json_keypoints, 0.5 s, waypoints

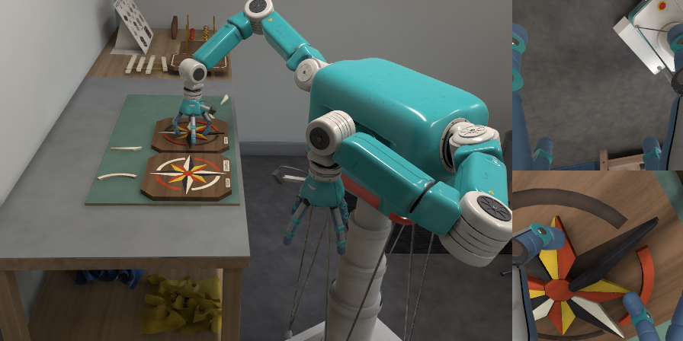R 297 -573 51, 3 1 -100, 92 -40 2, 70, tips 0 -41 122, 95 0 109, 0 42 122, -95 0 110. L 405 205 199, 0 0 -100, 0 -100 0, 126, tips 0 73 123, 73 0 123, 0 -73 123, -73 0 123. Base. Camera 972 802 793, -49 -71 -50, -84 54 5
{"right": {"points": [293.1, -574.3, 171.1, 255.5, -555.0, 50.1, 338.2, -590.8, 52.3], "thumb": [0.0, -41.4, 122.5], "index": [95.1, 0.0, 109.3], "middle": [0.0, 42.2, 122.5], "ring": [-94.8, 0.0, 109.6]}, "left": {"points": [405.1, 205.3, 318.7, 404.9, 132.3, 198.6, 404.9, 278.4, 198.7], "thumb": [0.0, 72.7, 123.1], "index": [72.8, 0.0, 123.1], "middle": [0.0, -72.8, 123.1], "ring": [-72.8, 0.0, 123.1]}, "base": [0.0, 0.0, 0.000]}

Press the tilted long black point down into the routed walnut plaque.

{"right": {"points": [279.5, -583.4, 171.9, 236.4, -562.3, 52.7, 320.9, -598.9, 51.2], "thumb": [0.0, -41.8, 122.6], "index": [95.4, 0.0, 109.1], "middle": [0.0, 42.4, 122.7], "ring": [-95.7, 0.0, 108.8]}, "left": {"points": [404.2, 206.3, 318.6, 404.1, 133.2, 198.6, 404.0, 279.3, 198.7]}, "base": [0.3, 0.0, 0.000]}
